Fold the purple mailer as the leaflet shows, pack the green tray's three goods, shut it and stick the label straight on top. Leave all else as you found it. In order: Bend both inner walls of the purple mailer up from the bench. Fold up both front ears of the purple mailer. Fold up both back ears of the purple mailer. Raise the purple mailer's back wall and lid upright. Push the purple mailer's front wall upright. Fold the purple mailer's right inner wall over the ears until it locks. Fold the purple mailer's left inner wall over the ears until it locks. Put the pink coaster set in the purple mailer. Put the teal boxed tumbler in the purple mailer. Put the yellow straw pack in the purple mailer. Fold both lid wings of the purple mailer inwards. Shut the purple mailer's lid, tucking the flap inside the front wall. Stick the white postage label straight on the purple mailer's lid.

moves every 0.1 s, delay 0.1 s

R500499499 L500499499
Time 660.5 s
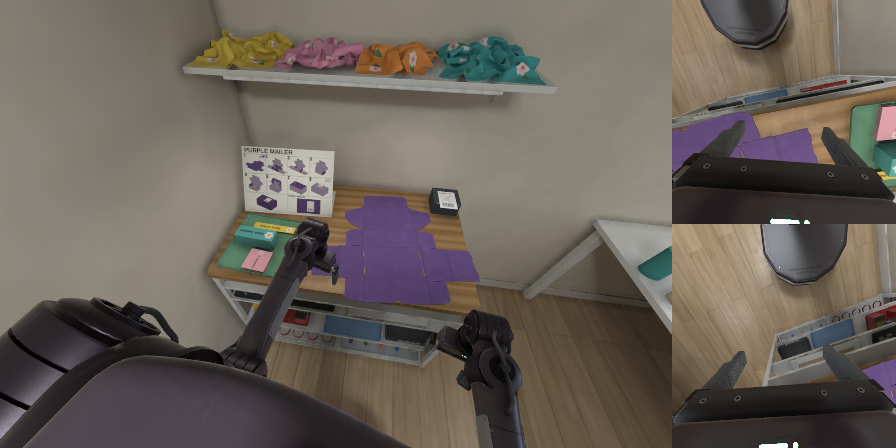C547 R578682300500600500410500543110e556628212 L489681363500600500410500543110e460627277

B502499501
B508497505
B517495510
B526492515
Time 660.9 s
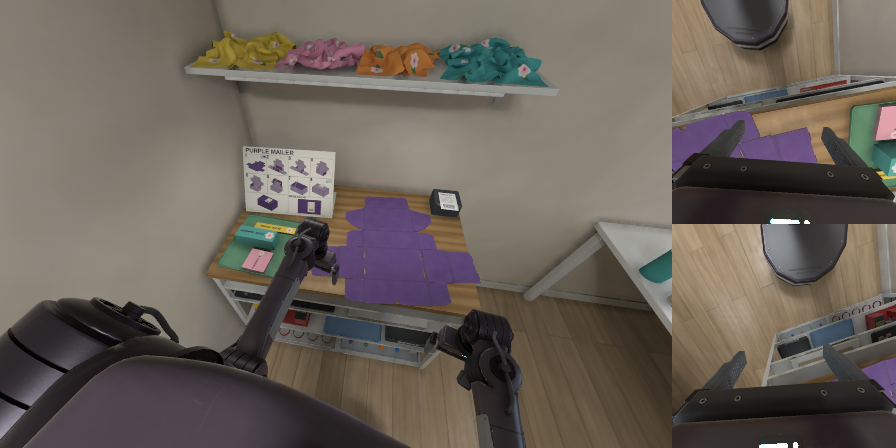C547 R579682301500600500410500543110e556628212 L490681363500600500410500543110e460627278

B533489518
B539488522
B544487525
B547485527
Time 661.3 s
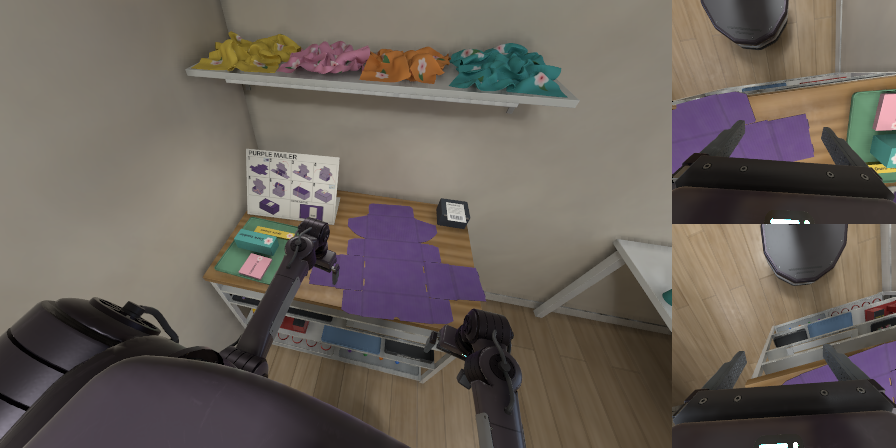C547 R579682301500600500410500543110e554628210 L489681363500600500410500543110e459627276

B549485529
B550485529
B550485529
B548485528
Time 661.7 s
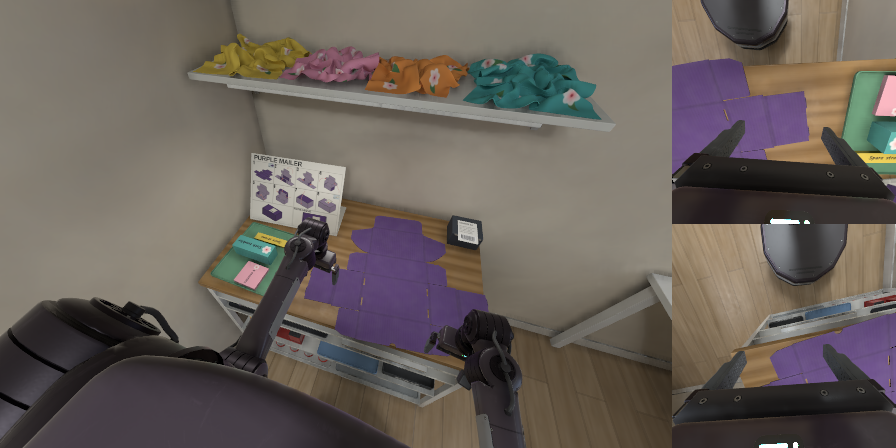C547 R578682300500600500410500543110e554628209 L489681363500600500410500543110e458627275

B544486526
B540488523
B534490519
R498499498 B527491516
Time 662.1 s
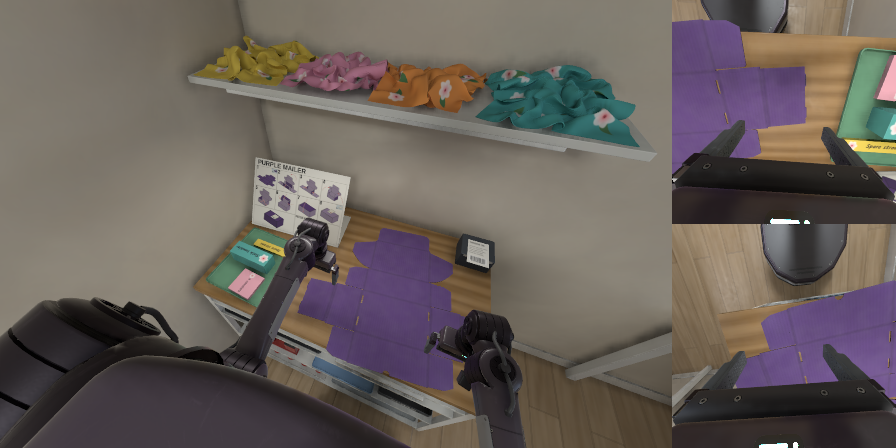C547 R578682299500600500410500543110e555628211 L489681362500600500410500543110e459627276

B519493512
B512496507
hold
hold
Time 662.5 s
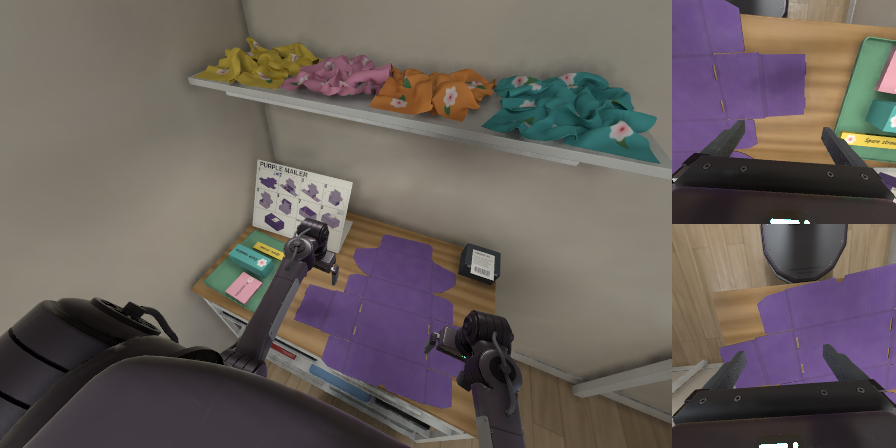C547 R578682299500600500410500543110e555628211 L488681362500600500410500543110e459627275

B500500500
R500499501
R503497509502499498500
R505493519505498496500
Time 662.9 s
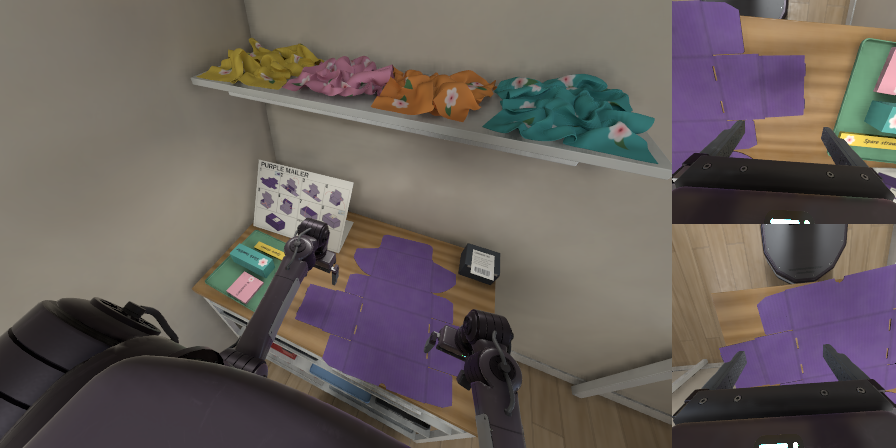C547 R579682302501600501409501542110e557628213 L489681363500600500410500543110e460627277

R505487527508497494500
R505481535511496491500
R505476543513495490500
R503472549516494490500e530495521
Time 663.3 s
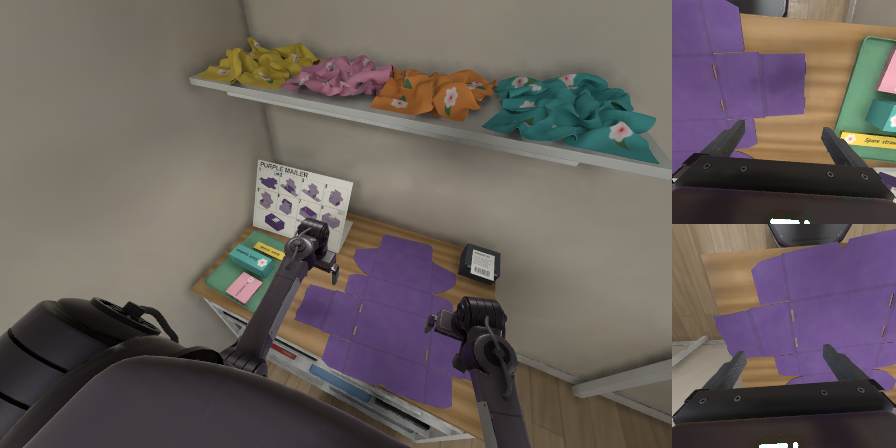C547 R581675314511598514408505538110e563628216 L489681363500600500410500543110e460627277

R500468552518492489500
R496467551518491490500e538488523
R493468548518490492500e540484524
R492472541517488494500e542480523
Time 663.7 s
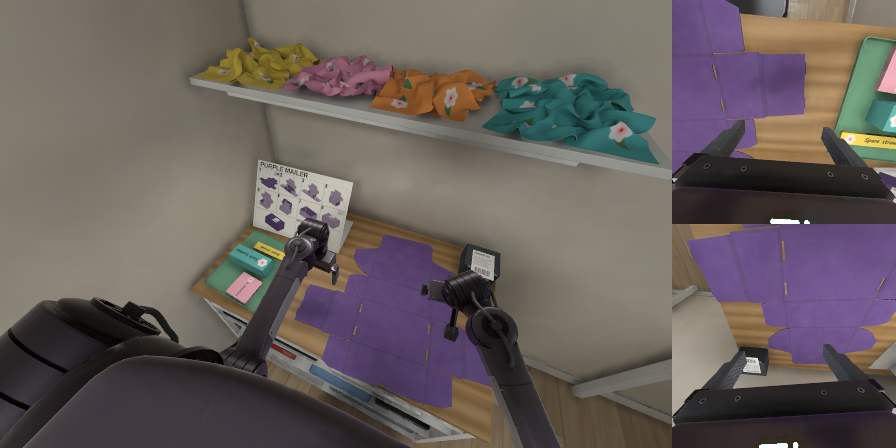C547 R579660340523587544404512527110e583622227 L489681363500600500410500543110e460627276

R493478532514488495500e543475521
R496485522510489497500e543470519
R503493511506490499500e542466516
R510503501501490501500e539463513
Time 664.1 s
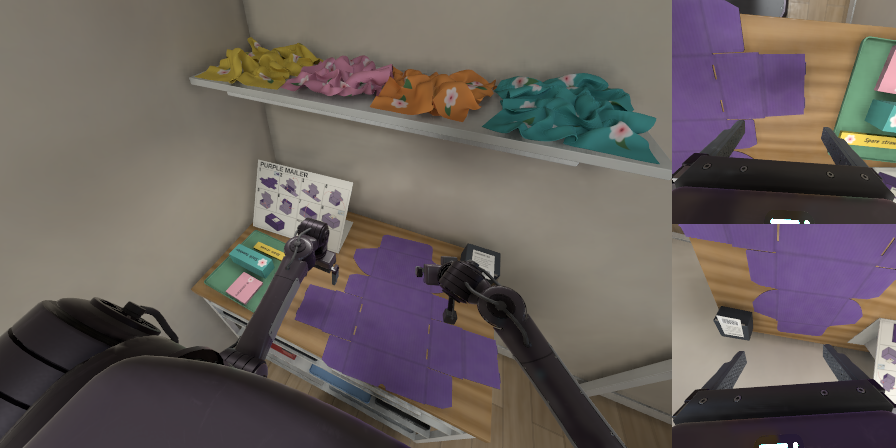C547 R578654351519577561402514513110e602609235 L489681362500600500410500543110e460627276

R514514492495490504500e533463513
R518522482489491507500e528463512
R526524471484495508500e523464511
R534521463481500508500e520465509
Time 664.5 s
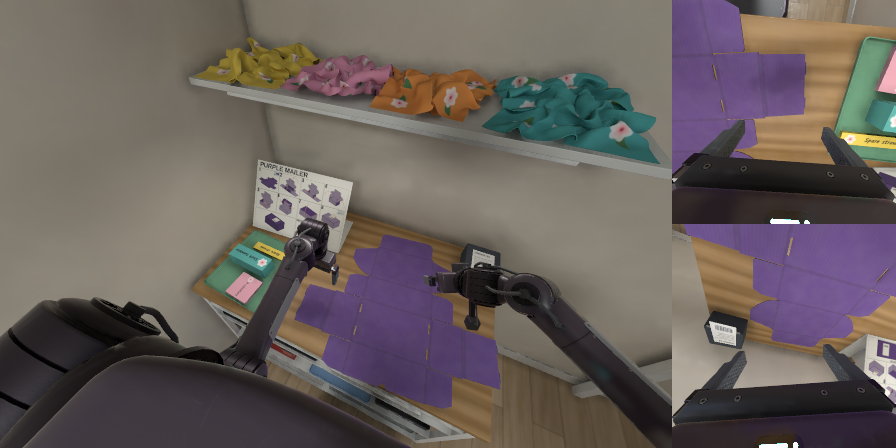C547 R587662344505586550400506499110e615593239 L489681362500600500410500543110e459627276

R539515457479504508500e517466507
R541508454479508507500e514469504
R540501454481511506500e511473502
R536497457482513505500e509476500
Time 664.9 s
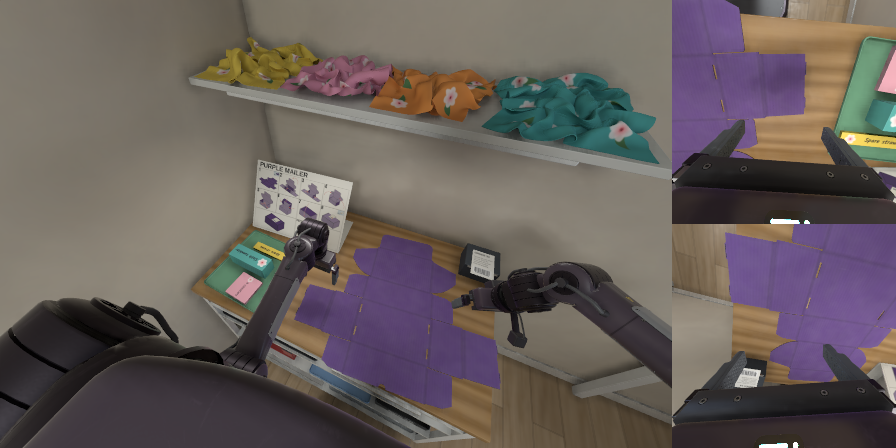C547 R602667327500597526400497508110e621582240 L489681362500600500410500543110e459627276

R530493462485513505500e506481502
R523492469488511504500e504486501
R516493476491508502500e503488502
R509495484494505501500
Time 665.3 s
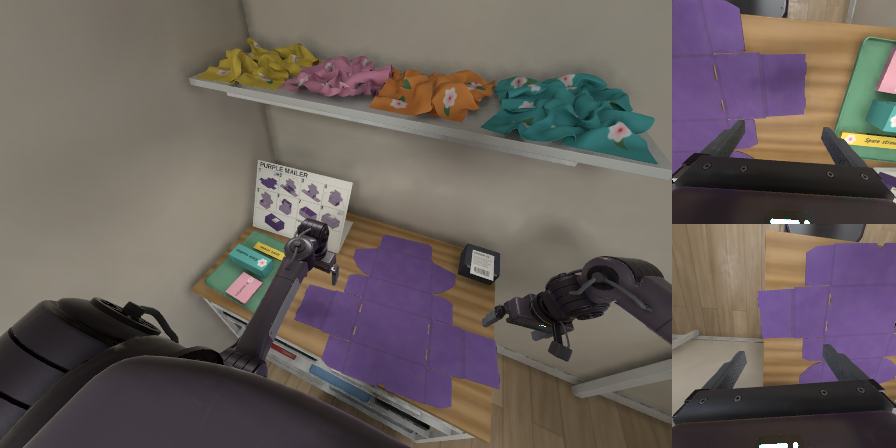C547 R615665312495600506404494527110e625573238 L489682362500600500410500543110e459627276

R503497493497503501500
R500499498499501500500
hold
hold
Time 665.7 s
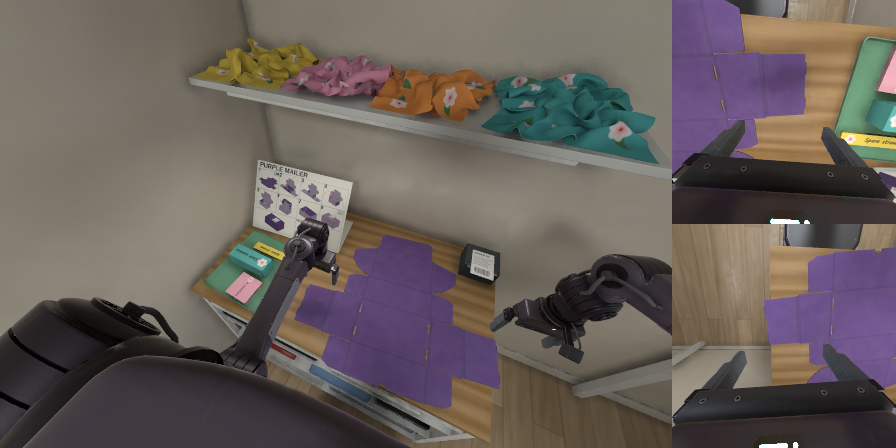C547 R617664309495600502405495531110e625571238 L489681362500600500410500543110e459627276

hold
R498499499
R497498499
hold
hold
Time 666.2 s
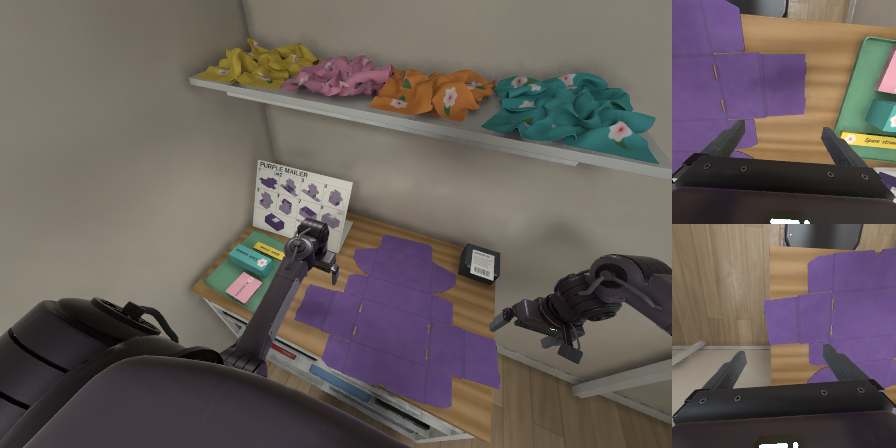C547 R617663309495600502405495531110e625571238 L489681362500600500410500543110e459627276

hold
R499499499
L502497502502501500500
L507494506504503500500
L513491511506505499500
L518487515509507499500
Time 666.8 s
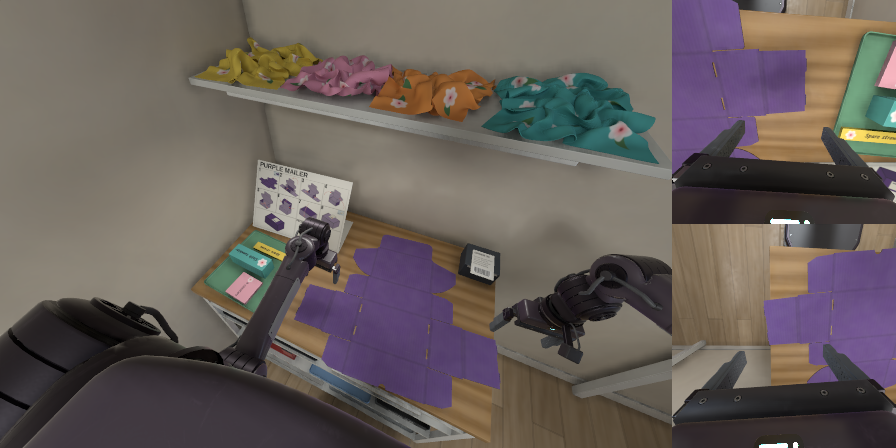C547 R617663309495600502405495531110e625571238 L490680364500600503411499545110e459627277

L525483517511509498500
L532479518513511497500e498497515
L539475517515513496500e496496518
L543471514516514494500e493495520
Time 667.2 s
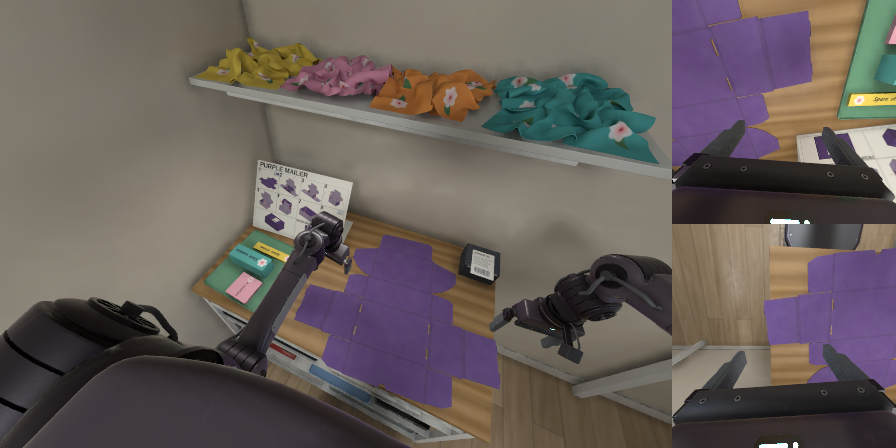C547 R617663309495600502405495531110e625571238 L504672373505598522419491557110e457626283

L546464511517517493500e488492524
L540463506518518495500e480489528
L527467501516516496500e472487529
L515474496513513497500e468484529
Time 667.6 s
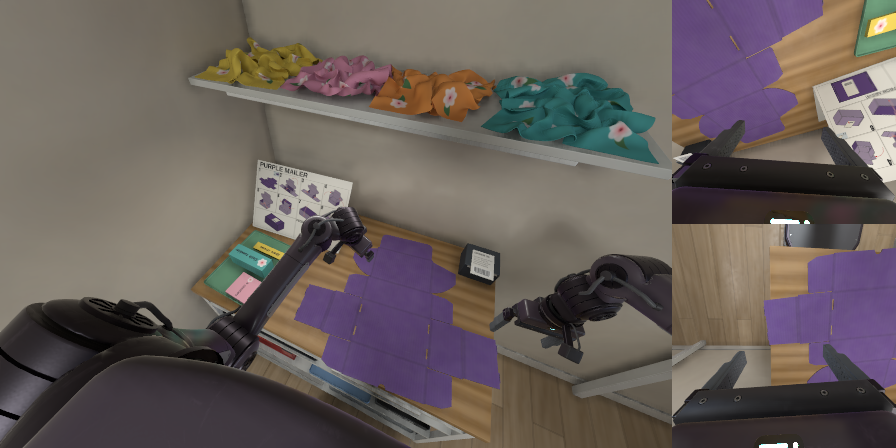C547 R617664309495600502405495531110e625571238 L521659377518589541432481571110e451623290

L512480491510513497500e468479530
L515487484505512496500e472473533
R499499499 L517493479499508494500e479469536
L515499478494504493500e486468535
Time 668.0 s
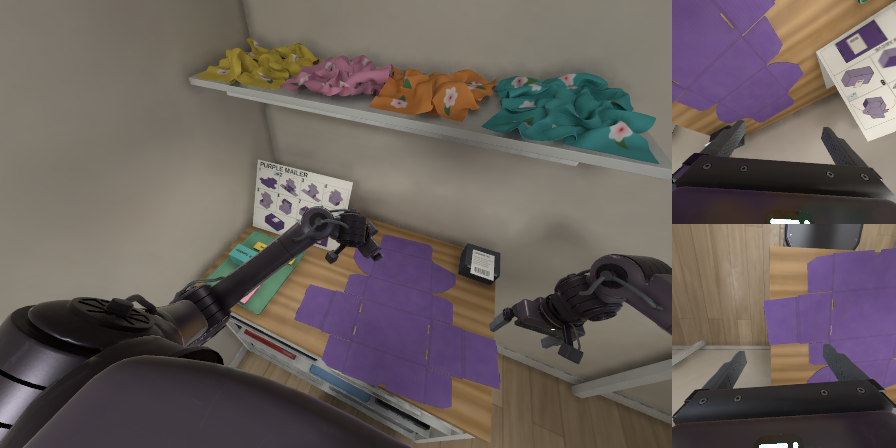C547 R617663309495600502405495531110e626571238 L530650372533581548447474580110e435610307

L506505479489501494500e489468532
L494511481486497496500e490467528
L481514483484493499500e490466524
L469516485483490502500e490466520
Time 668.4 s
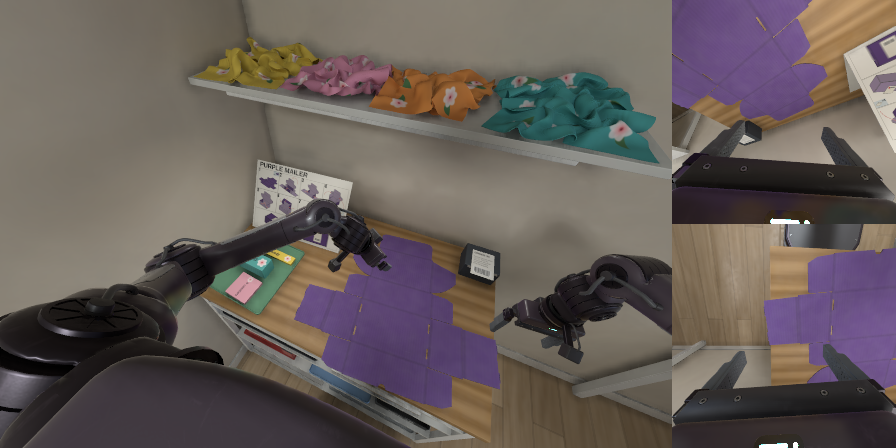C547 R617663309495600502405495531110e625571238 L532652364539584537445489583110e430600317

L460516487483488505500e490468516
L455515489483485506500e490470513
L453513490484483507500e490473510
L452510491485482508500e491476507
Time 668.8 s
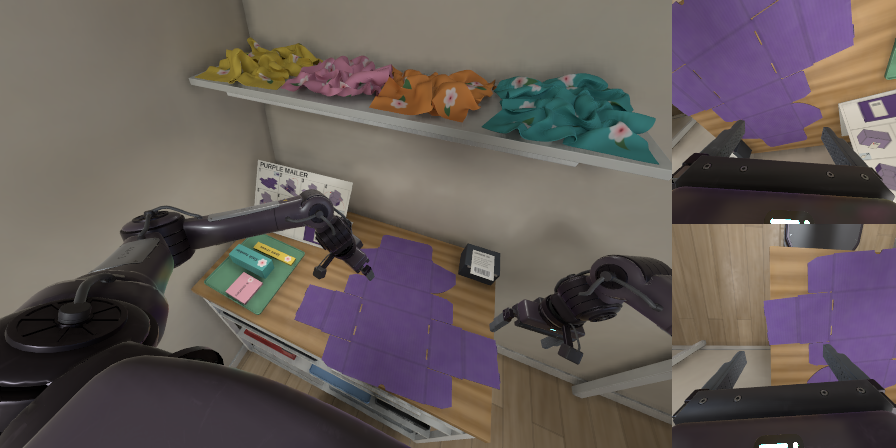C547 R617664309495600502405495531110e626571238 L516660358528594521431505572110e425585324

L453507492487482508500e492478505
L457504493489483508500e492482503
L462502492491484507500e494485502
L468501493492486506500e496487502
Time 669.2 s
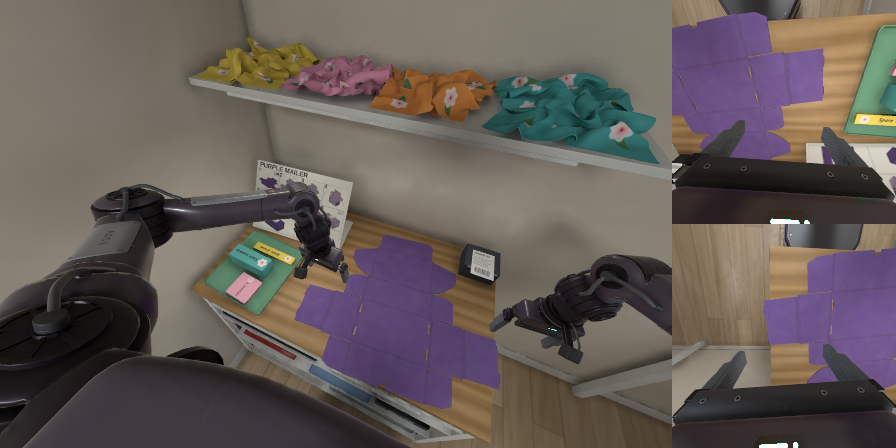C547 R617663309495600502405495531110e626571238 L496663354513599507413508549110e419575325

L475500494494489505500e497491501
L483500496496493503500e499495501
L491500497498496502500e501496502
Le503500502
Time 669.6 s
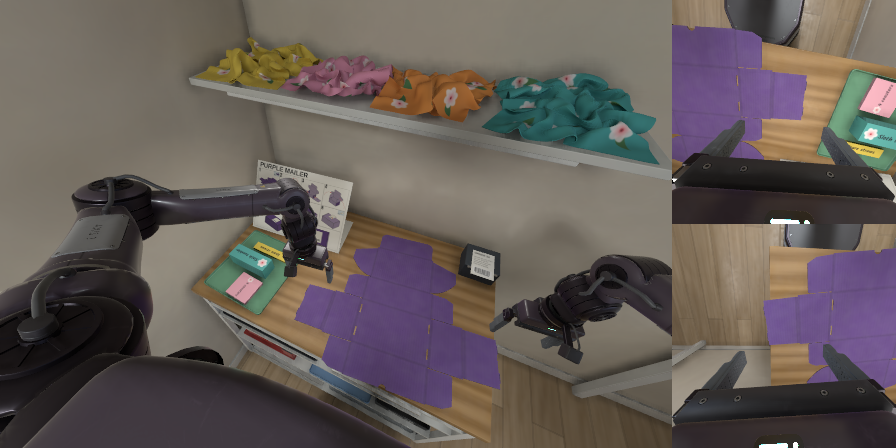C547 R617664309495600502405495531110e626571238 L485664352506600499405506532110e417571325

hold
hold
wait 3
L499499498
hold
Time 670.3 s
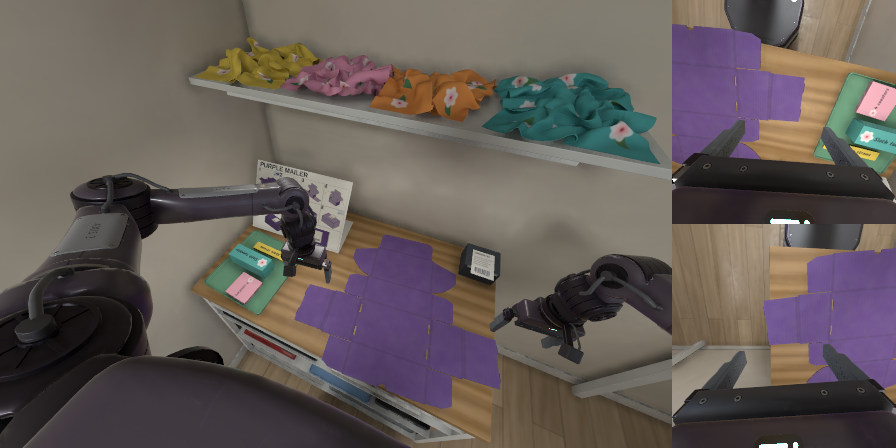C547 R617663309495600502405495531110e626571238 L484664352505600498405505531110e417570325

hold
hold
R499501499 L500500499
R499506499e499507504 L500505499e502507501
R500513499e499514504 L499513499e502515501
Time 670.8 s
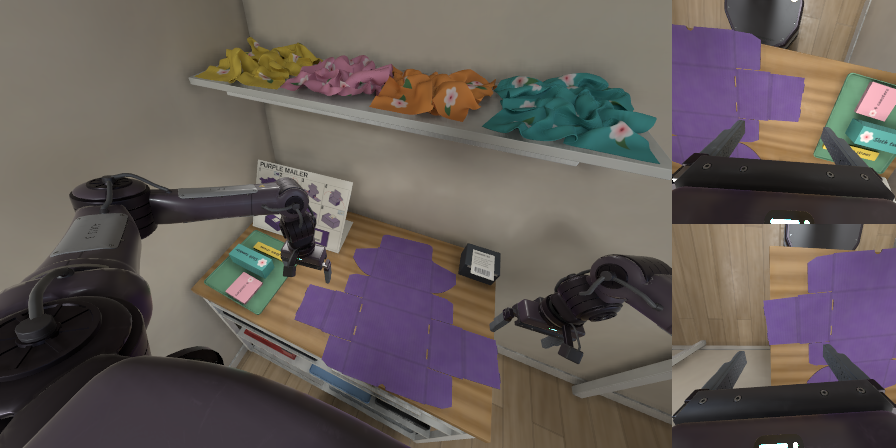C547 R617664309495600502405495531110e626572238 L484664352505600498405505531110e416571325

R500519499e499520503 L499519499e502520501
R500523499e498523504 L500524499e503523501
R499525499e498523504 L500525499e503523501
R499521499e498522504 L500521499e503521501
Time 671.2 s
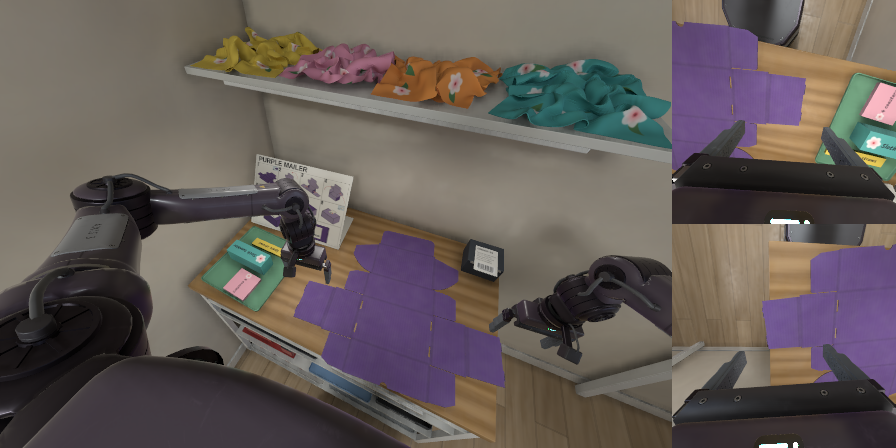C547 R617665309495600501405495531110e625573238 L484665352505600498405505531110e417572325

R500517499e499519503 L500517499e502519501
R500517498e499519503 L499517499e502519501
R500518498e499520503 L499518499e502520501
R500518499e499520503 L500518499e502520501
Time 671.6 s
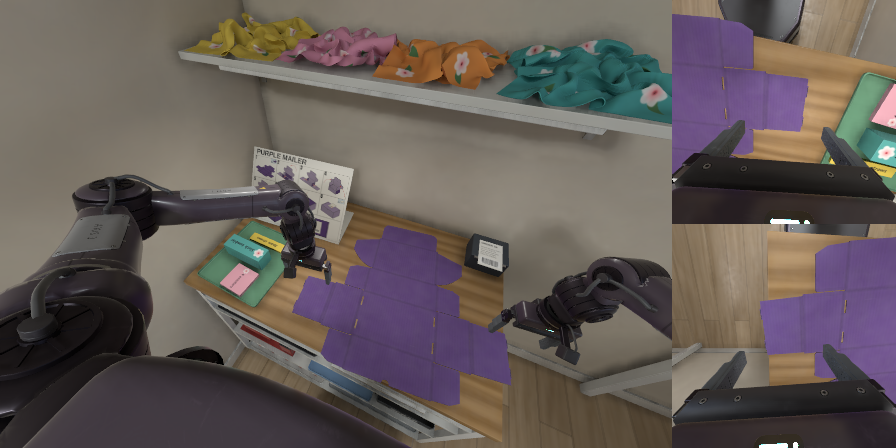C547 R617665309495600502405495531110e625572238 L484665352505600498405505531110e417571325

R500518499e499520504 L500519499e502520501
R499518499e499520503 L500518499e502520501
R499518499e499520503 L499518499e502520501
R500517499e499520503 L499517499e502519501
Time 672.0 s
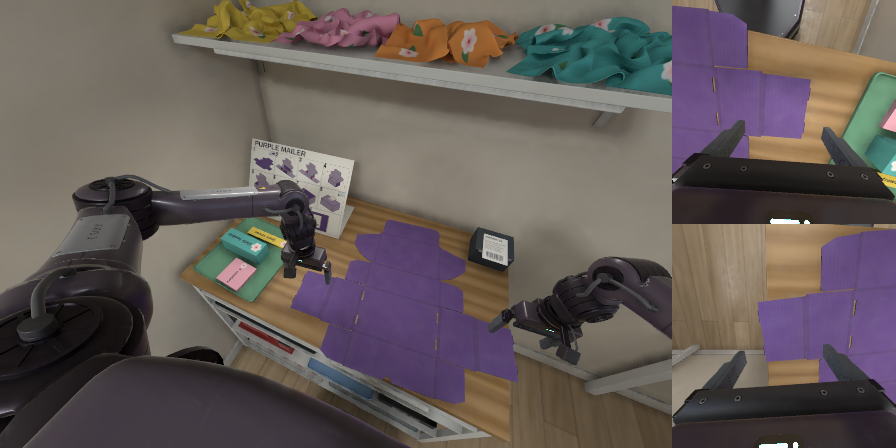C547 R617665309495600502405495531110e625572238 L484665352505600498405505531110e417571325

R500512499e500517503 L500513499e501517501
R499506499e500510503 L500506499e501511501
R499501499
hold
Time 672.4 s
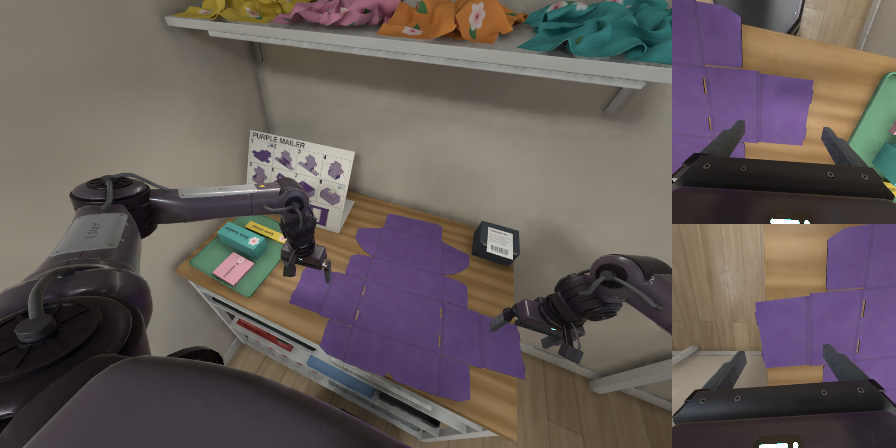C547 R617663309495600502405495531110e626571238 L484663352505600498405505531110e416570325

hold
hold
R498513499 L501513499
R497526499 L502526498
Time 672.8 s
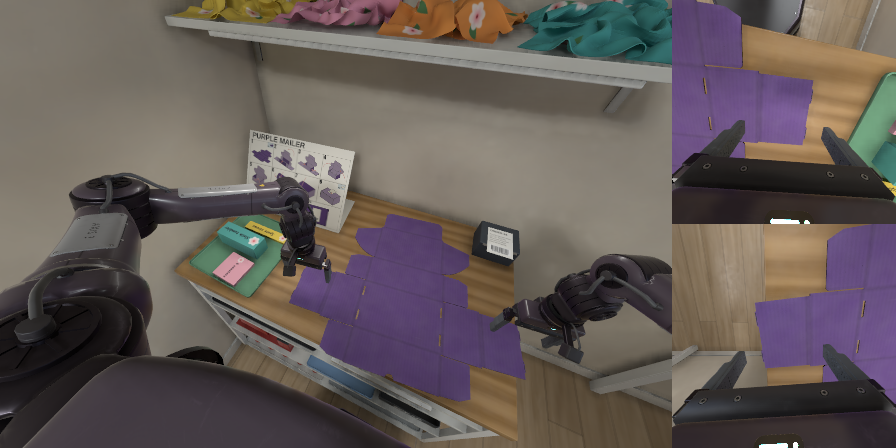C547 R617663309495600502405495531110e626571238 L484663352505600498405505531110e416570325

R497531500 L503531498
R498529500 L503530499
R498523499 L502523498
R498516499 L500515499
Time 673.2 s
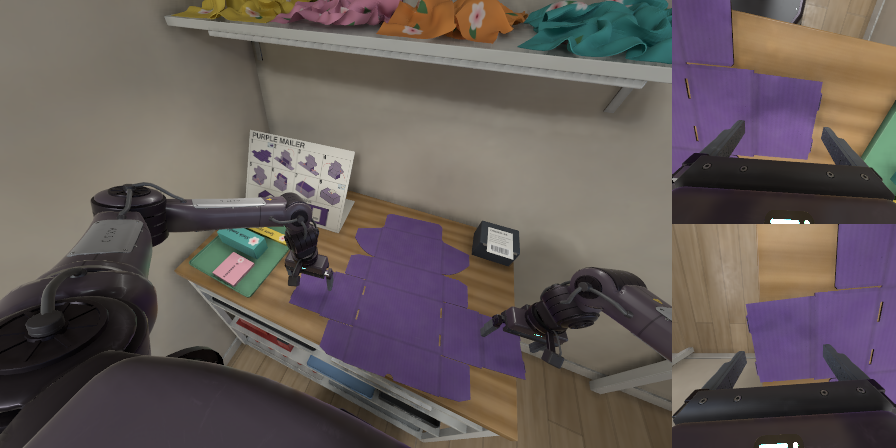C547 R616677309495600501405495531110e623577241 L485677351504600498405505531110e421576325

R499510498 L500510499
R500507499 L500508499
hold
R499501499
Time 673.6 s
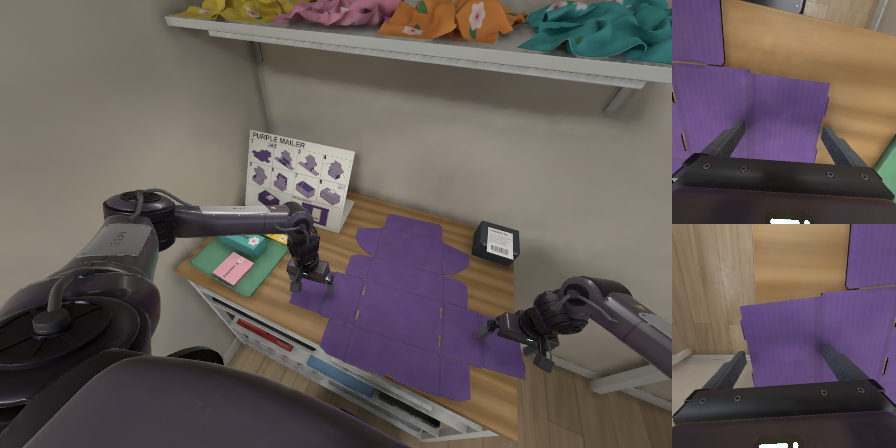C547 R616682309495600502405495531110e622579242 L485681352504600499405504531110e422578326

hold
hold
R497499500 L502502498
R494499501 L505501497
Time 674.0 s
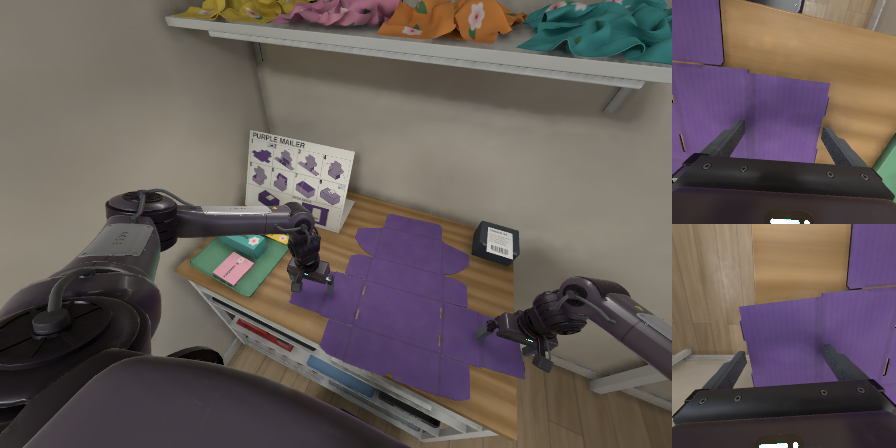C547 R616682309495600502405495531110e622579242 L485681352503600499405504531110e422578326

R493499502 L507501496
R494498501 L509500495
R496498500 L508500496
R496497500 L508498496
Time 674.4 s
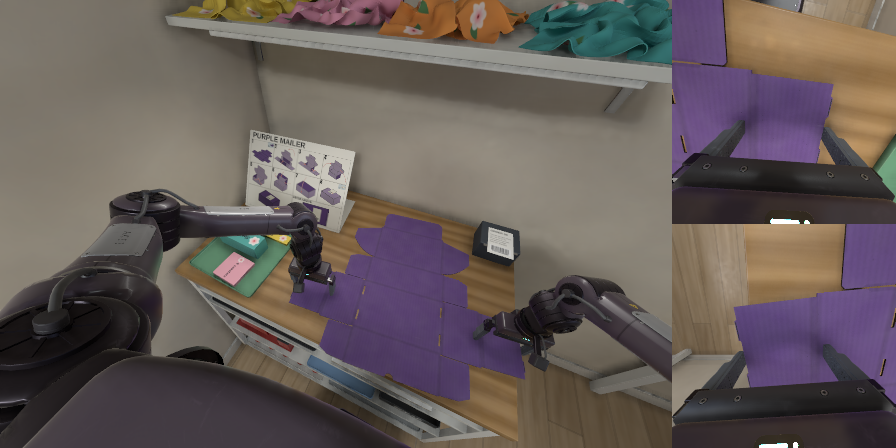C547 R614682310496600501405496531110e622579242 L486681351502600499405502531110e424578326

R494491501500500500500 L508492496500500498500
R493484502500500498500 L508484497500500500500
R490479503499499497500 L510478496501501502500e509492507
R487477504499499497500 L513476495501501502500
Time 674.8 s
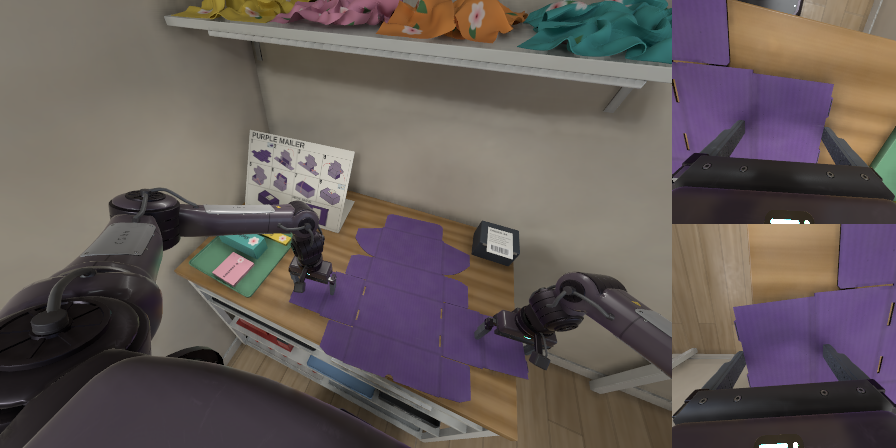C547 R614678309499600500405499532110e622578242 L487678351501600500405501530110e423578327

R484478505499499497500 L516477494501500502500
R485482505 L515481495501500501500e514493508
R500499500502500505500 L501498499498500495500
R516517495504500511500 L485516504496501489500
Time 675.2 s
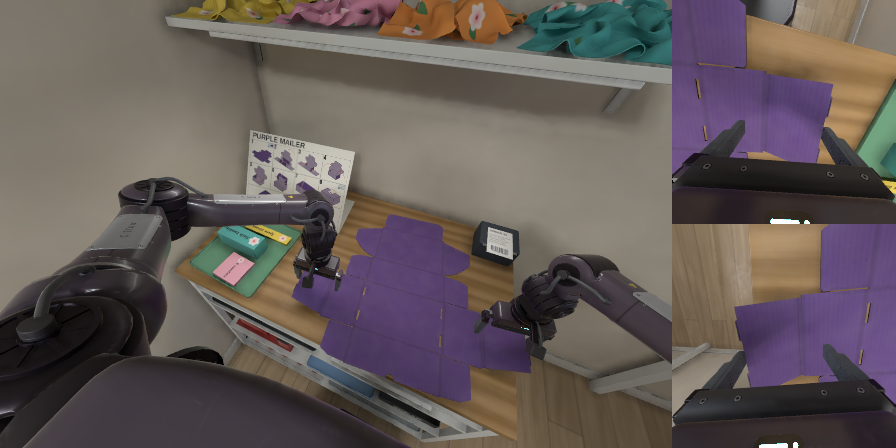C547 R611669311506600498405506531110e622575245 L491669350494600502405494530110e429574330

R515527494503500509500 L484527504497501491500
R506527497502500504500 L493526502499500495500
R495516500501500502500e496504505 L504515498
R490500502501500502500 L510500496500500498500
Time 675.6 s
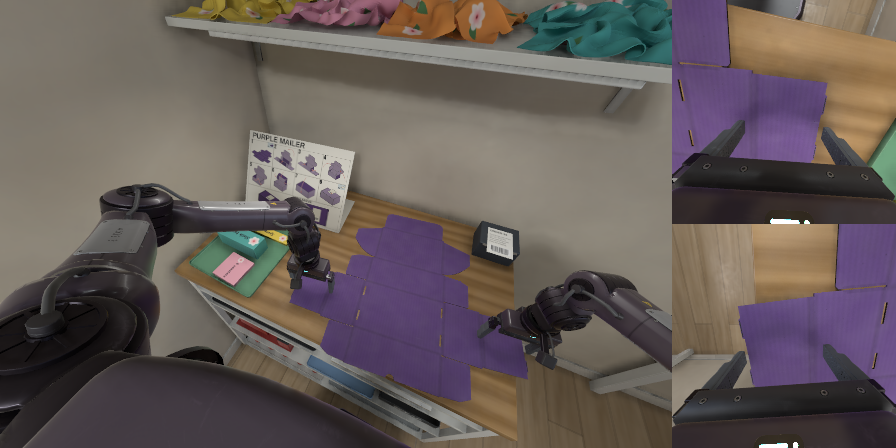C547 R615680309495600501405494531110e622578241 L486680351505600498405505531110e422577326

R489486503501500502500 L511486495500500497500
R485477504502499504500 L515476494499500495500
R480473505502499505500 L519473492498500494500
R477475507502499506500 L524474491498501494500
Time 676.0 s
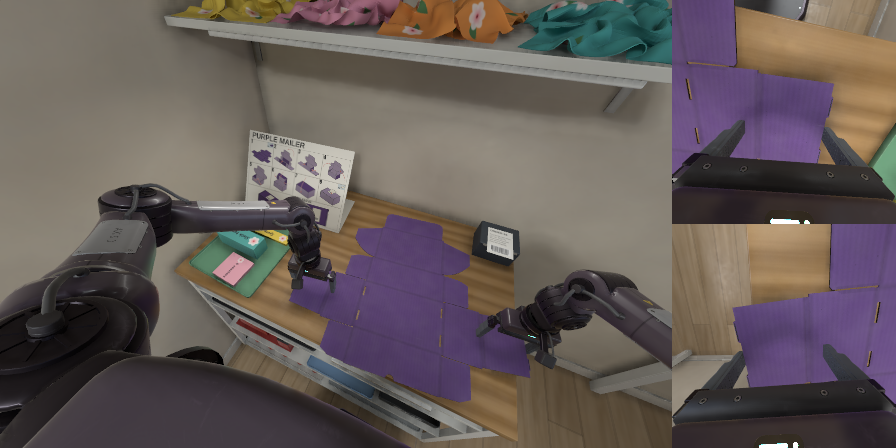C547 R613675310493600502405493532110e623576240 L487675351506600498405506530110e421575326

R473480508502499507500 L528477490498501493500e506494505
R472483508502499507493 L530481489498500493493
R475483508502500506500 L527483490498500493500
R476484507502500506460 L526483490498500493460
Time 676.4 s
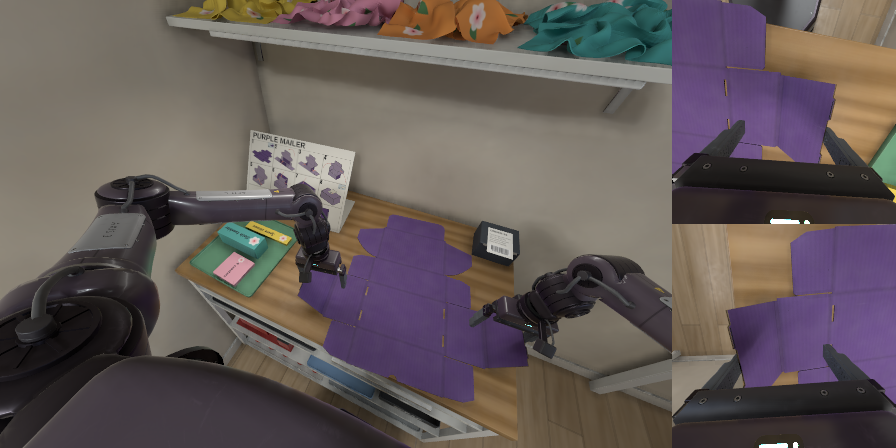C547 R604665313487599504406487531110e624574241 L497665348512599496406512530110e422572328

R473488507503500509460 L526488490497500491460
R476493506503500510492 L522493491497500490490
R498495499501500502500 L500494499499500498500
R522493491498500493531 L477493507502500506529
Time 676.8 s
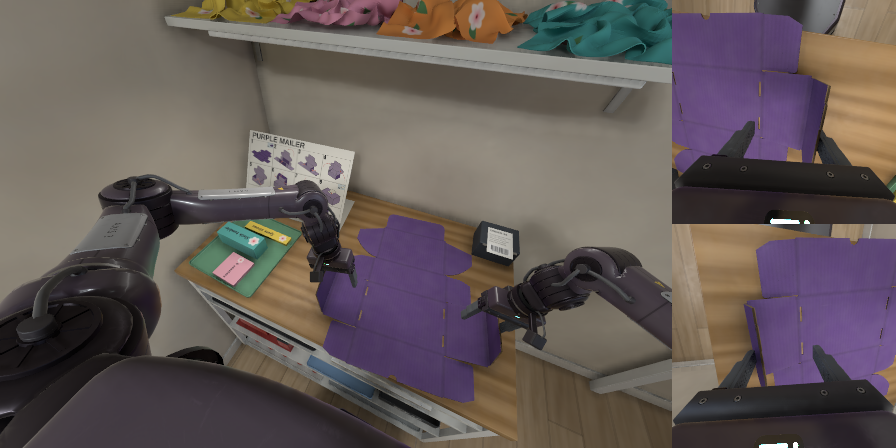C547 R594660316476597507408475530073e624575241 L507660344523597493408525530075e423573328

R533490488497500491500e505485498 L467490510503500508500
R531488487498500493523e506480498 L467488507502500507517
R520490485499500494500e505486496 L475491499502500506500
R506495481499500495493e504492494 L484496488502500505494
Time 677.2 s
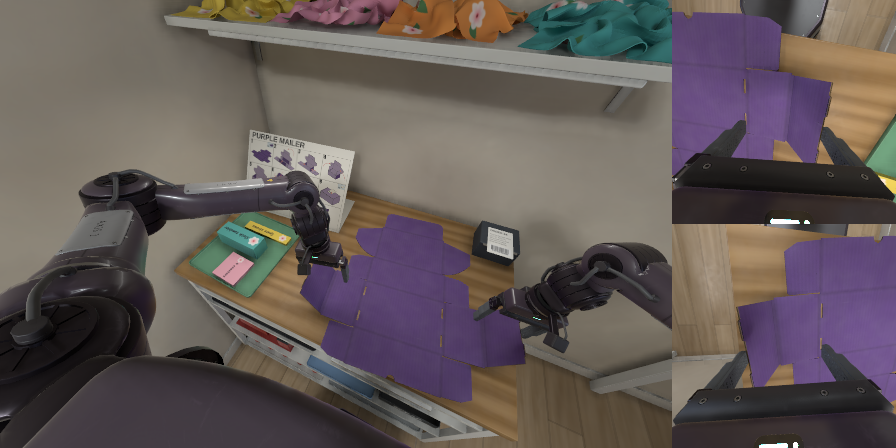C547 R605656312486599504406485531107e626569238 L495656348514599495406515530107e418569326

R487502476499500497500e503498492 L497502473501500504500
R471506473499500498487e502502491 L507506461501500503487
R465509470499500498500e501505492 L511508456501500503500
R465510471499500498489 L512509456501500502493
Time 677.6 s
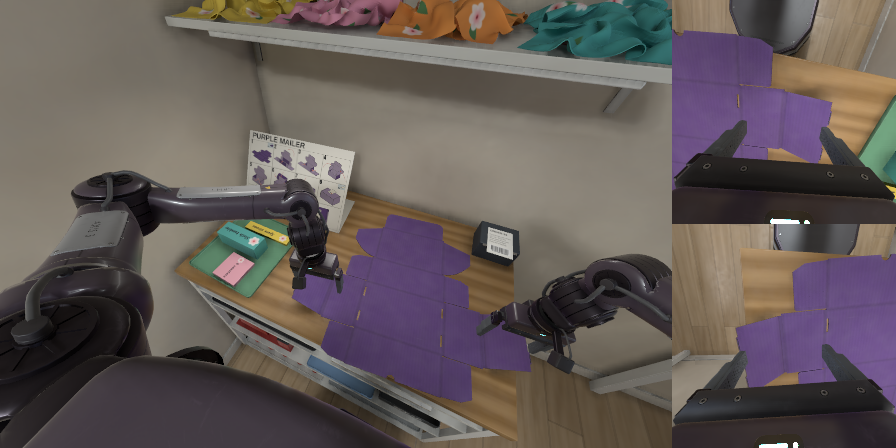C547 R599657301492600503405492531094e628568232 L494657335507600498405508531094e419571327

R467514477499500498500 L513514462500500501500
R469520485 L515521470500500501500
R473529495 L517530480e526517505
R478533502 L518533489
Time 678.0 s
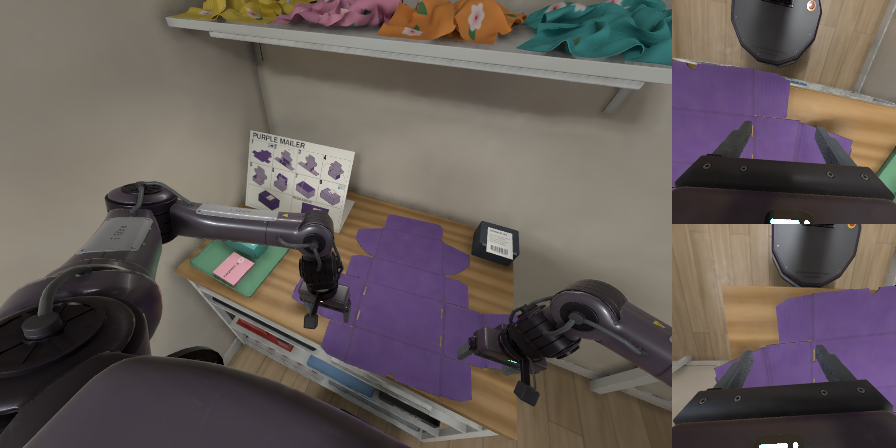C547 R586663293495600502405494531089e627571233 L500663321505600498405506531090e425576328

R487521503 L512521495
R496506500
hold
hold
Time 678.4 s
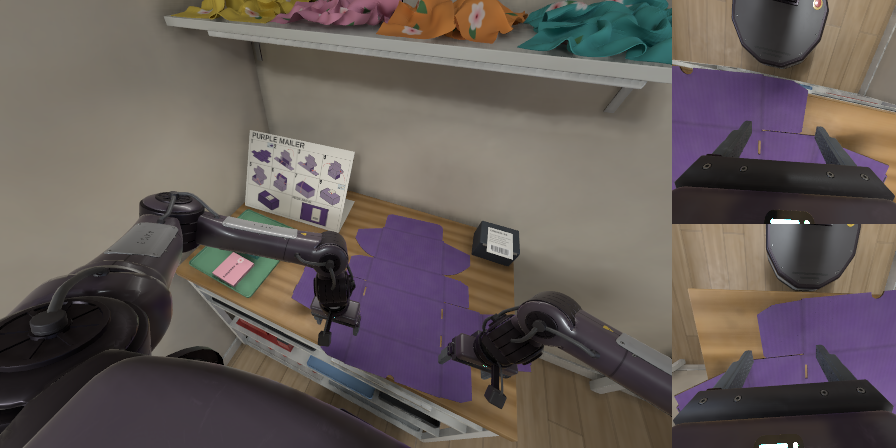C547 R580673293494600501405494531089e624576236 L505673318505600498405505531090e431581328

hold
L500500500
L500500501
R501500500 L500500500
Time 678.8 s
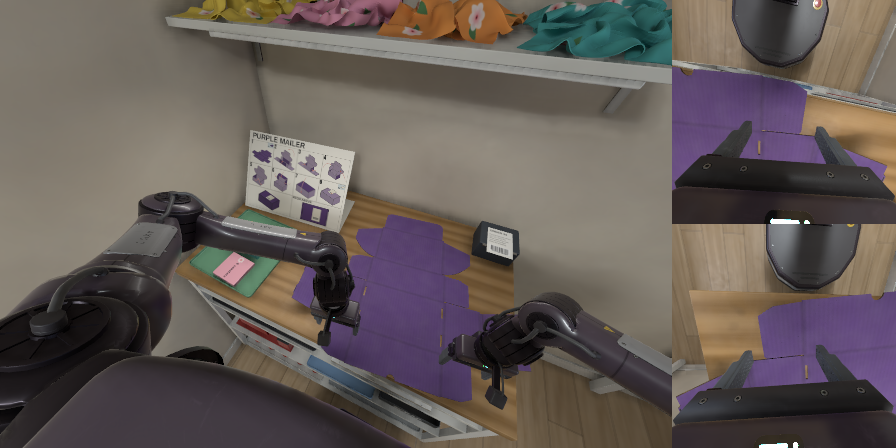C547 R581672293494600501405494531089e625576237 L505672318505600498405506531090e431581329

L500500500
hold
R499499499
hold
R499506500500500499500 L501506498
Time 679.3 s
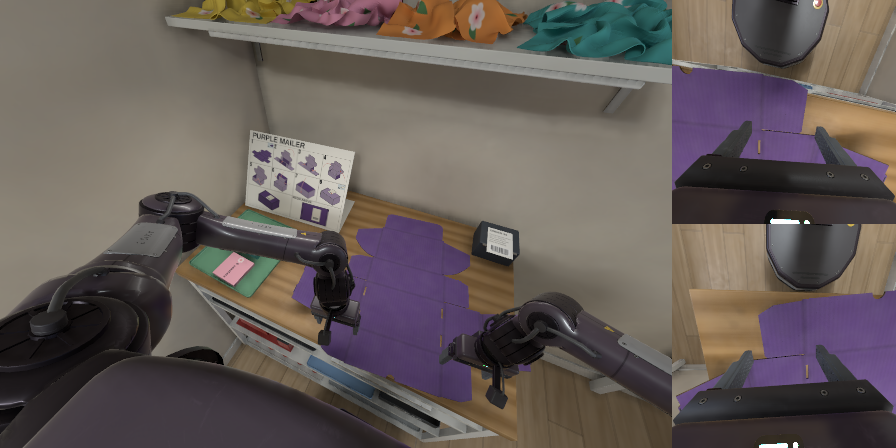C547 R581673294494600501405494531089e625576237 L505673319505600498405506531090e431581329

R498518499 L503517496500500501500
R497522498 L504521495
R498517499 L503517496
R497509500 L503510498
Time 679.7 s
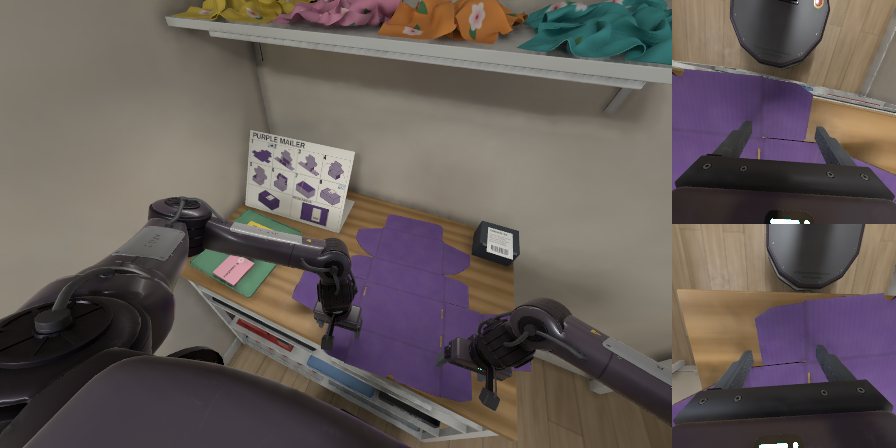C547 R580680293495600501405495531089e623580238 L506680317504600498405505531090e435585328

R494503500 L504503497
R492500501 L506500497
R491500502e497500508 L507500497
R493500502 L507500497
